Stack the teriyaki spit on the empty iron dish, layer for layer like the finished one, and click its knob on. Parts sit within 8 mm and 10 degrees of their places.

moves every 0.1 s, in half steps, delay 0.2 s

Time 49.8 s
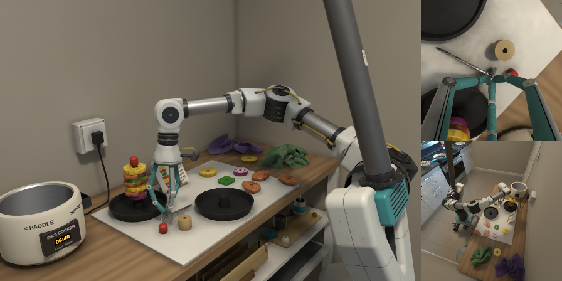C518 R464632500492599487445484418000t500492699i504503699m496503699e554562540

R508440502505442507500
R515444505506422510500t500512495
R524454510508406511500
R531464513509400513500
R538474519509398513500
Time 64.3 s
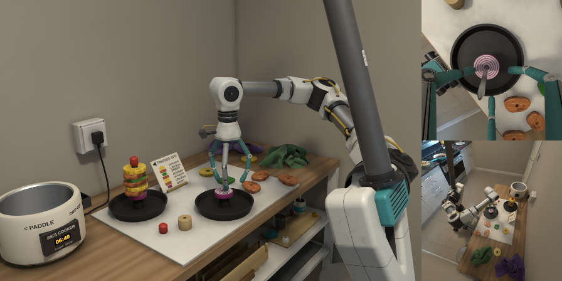C518 R514621527500600500520500598079t500454699i540523699m460523699e594560560

R572550607501492498500
R559554597501492498500
R543546575
R530534551
R516520526
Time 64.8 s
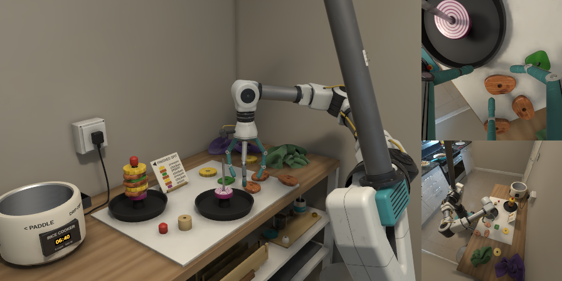C518 R529629548500600499516501599084t500452699i542524699m458524699e614568565

R508510511
hold
hold
hold
R501504498
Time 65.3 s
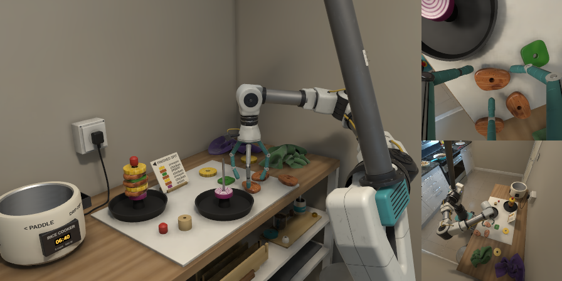C518 R531632553500600500515500599084t500452699i542524699m458524699e619572566

R501510498
R501522498500498500500e504508502
R501530498t500503500i498499500m503499500e505512503
R501532498t500505500i496498500m504498500e505512503
R501526498m504498500e505512503
R501516498t500505500i496498500m504498500
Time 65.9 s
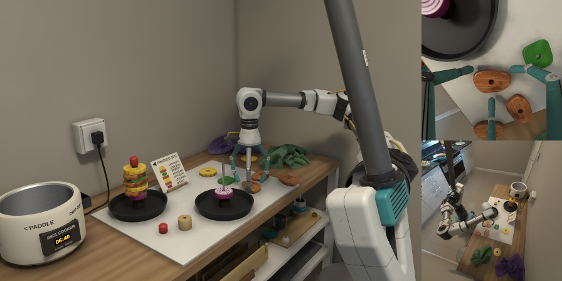C518 R531636553500600500514500599081t500453699i541524699m459523699e619572566

Rt500505500i496498500m504498500
Ri496498500m504498500
Rt500504500i496498500m504497500
Rt500504500i496498500m504497500
Rt500499500i496497500m499500500
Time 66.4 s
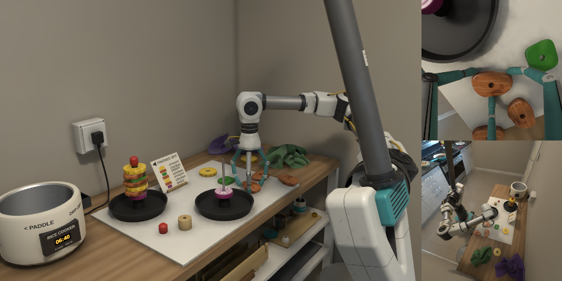C518 R532639553500600500514500599067t500461699i535520699m465520699e619573567

Rt500502500i497498500m503498500
Rt500507499i493496499m509495498
Rt500509499i490495498m512493498
R502496496
R500486496t500508499i490495498m512492498
R500472496
R494446490500510500500
R488422483500522500500i491497499
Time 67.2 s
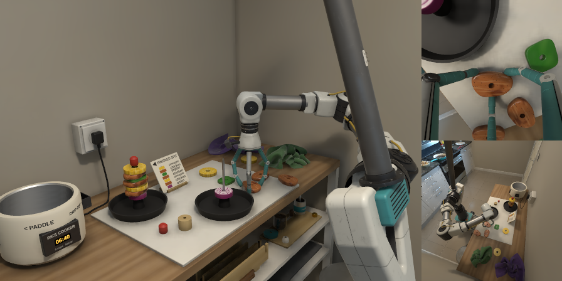C518 R532639553500600500514500599061t500464699i531517699m466520699e620573567

R478400469500542500500
R467386454500558500500
R459378444501570498500e445430477
R454376439501576498500e443424471
R453374438500578500500
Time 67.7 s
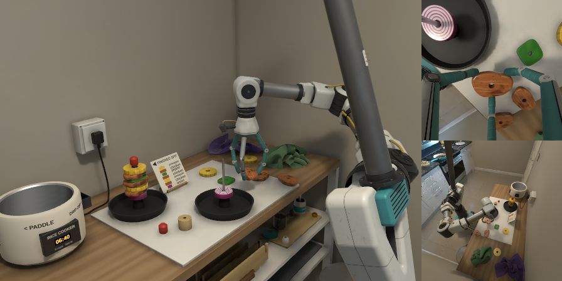C518 R528623549500600500535500594061t500464699i531517699m466520699e615568565

R453380437500578500500
R445392430500578500500
R438408418500576500500i491498498m511492498
R433438411502572501500e425442454
R434466413500564500500e429456458
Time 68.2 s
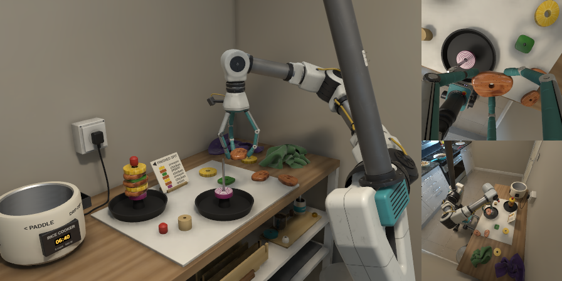C518 R518600537500600499577500563061t500464699i531517699m466520699e603553558

R445488430500546500500e445468466
R461498449e459486479
R479500470e476496490
hold
hold
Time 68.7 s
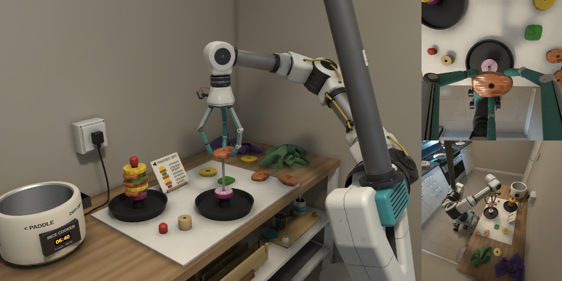C518 R507595523500600500594500534061t500464699i530518699m466519700e590543550

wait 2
R498508499
R497520501500502500500i492498499m513494498
R497540501
R498558499
R499584497
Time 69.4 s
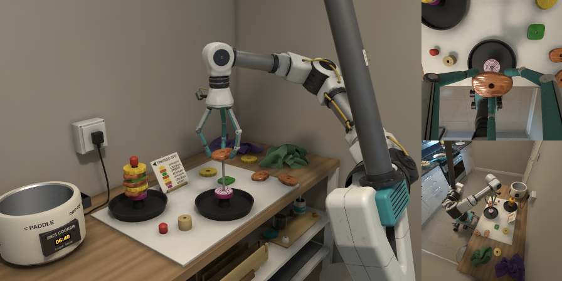C518 R507596522500600500594500533061t500464699i530518699m466519700e589544550

R500604496
R502612496e501544525
R502604496e500542522
R502580496
R502556496t500504499i493498499m509494498
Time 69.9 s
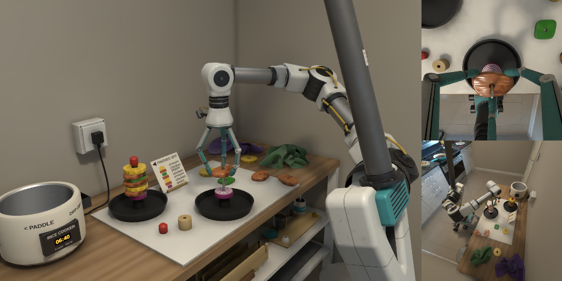C518 R506612523500600500595500532061t500465699i530518699m466520700e589550554

R499532497t500501500i498499500m503498500
Rt500499500i501500500m499500500
Rt500499500i501501500m499501500
Rt500498500i502501500m499501500
Rt500498500i502502500m499501500
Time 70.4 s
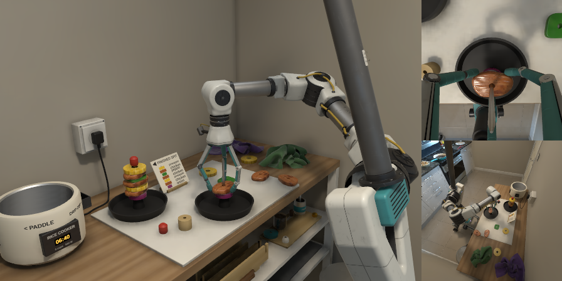C518 R506624523500600500595500532062t500464699i531518699m465521700e589555556

Rt500494500i506504500m496502500
Rt500492500i507504500m494503500
Ri506503500m496502500
Rm499500499
hold
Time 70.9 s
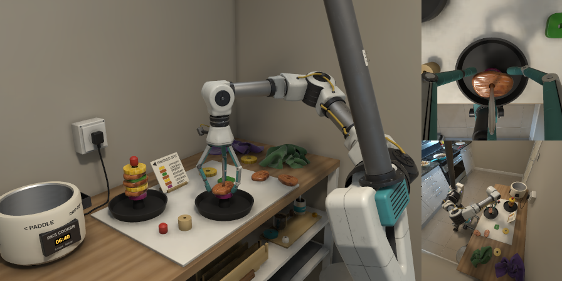C518 R506624523500600499595500532075t500457699i537522699m461523700e589555556

Rm501499500
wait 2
R502488496
R500474500
R496458516
R492448538
R486458573
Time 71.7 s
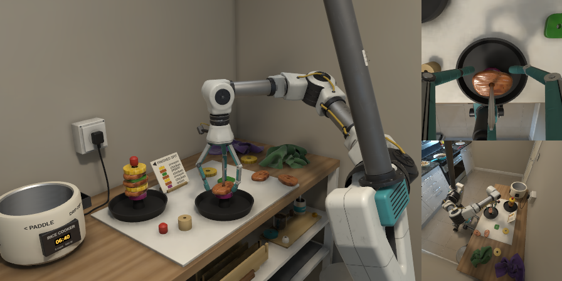C518 R506622523500600499595500532079t500454699i540523699m460523700e589554556

R481474605502500501500t500497500i503501500m498501500
R479496628t500496500i503502500m497502500
R479512637e499526511
R478524639m498501500e492530512
R479530637i501500500e487528509
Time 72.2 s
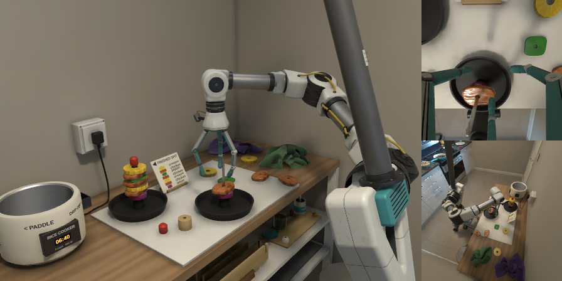C518 R503617540500600499595500532085t500451699i542524699m458524700e590555557

R478534634
R480536635
R480536635
R480536633
R480536624
